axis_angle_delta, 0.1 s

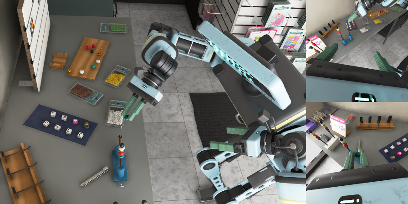R 619 -5 1006, 67 46 -58, 57 -82 0, 17. L 378 191 1072, 60 -62 -50, -79 -53 -30, 110. Base. Camera 830 684 1832, -27 -64 -72, -95 28 11

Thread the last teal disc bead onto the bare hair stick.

right position: 0.2 0.1 -0.1; gripper: 1.2
left position: 0.0 0.0 0.0
base: 0.0 0.0 0.0
